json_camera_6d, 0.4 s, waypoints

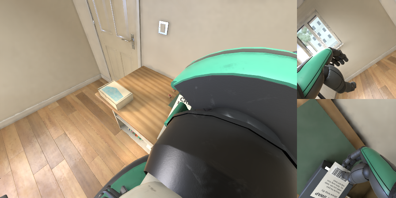R 459 -2 697, -31 93 18, 33 -7 94, 4, tips 15 36 125, 24 55 126, 7 55 126, -10 40 66, -21 39 60. L -562 266 343, -48 17 86, 52 84 13, 62, tips 15 -9 124, 21 -85 125, 4 -85 126, -12 -86 121, -28 -88 110. Base. Head -52 47. Camera 1402, 3 -67 -75
{"right": {"position": [0.459, -0.002, 0.697], "rotation": [-0.892, -0.349, 0.286, 0.329, -0.071, 0.942], "gripper": 0.004, "thumb": [0.015, 0.036, 0.125], "index": [0.024, 0.055, 0.126], "middle": [0.007, 0.055, 0.126], "ring": [-0.010, 0.040, 0.066], "little": [-0.021, 0.039, 0.060]}, "left": {"position": [-0.562, 0.266, 0.343], "rotation": [0.708, -0.511, 0.488, 0.522, 0.843, 0.126], "gripper": 0.062, "thumb": [0.015, -0.009, 0.124], "index": [0.021, -0.085, 0.125], "middle": [0.004, -0.085, 0.126], "ring": [-0.012, -0.086, 0.121], "little": [-0.028, -0.088, 0.110]}, "base": [0.000, 0.000, 0.000], "head": [-0.906, 0.820]}

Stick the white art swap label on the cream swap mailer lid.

{"right": {"position": [0.459, -0.001, 0.697], "rotation": [-0.892, -0.349, 0.286, 0.329, -0.071, 0.942], "gripper": 0.000, "thumb": [0.017, 0.050, 0.120], "index": [0.023, 0.051, 0.124], "middle": [0.006, 0.050, 0.123], "ring": [-0.009, 0.040, 0.062], "little": [-0.020, 0.039, 0.057]}, "left": {"position": [-0.563, 0.266, 0.344], "rotation": [0.708, -0.511, 0.488, 0.522, 0.843, 0.126], "gripper": 0.061, "thumb": [0.015, -0.009, 0.124], "index": [0.021, -0.085, 0.125], "middle": [0.004, -0.085, 0.126], "ring": [-0.013, -0.086, 0.122], "little": [-0.028, -0.088, 0.110]}, "base": [0.000, 0.000, 0.000], "head": [-0.906, 0.820]}
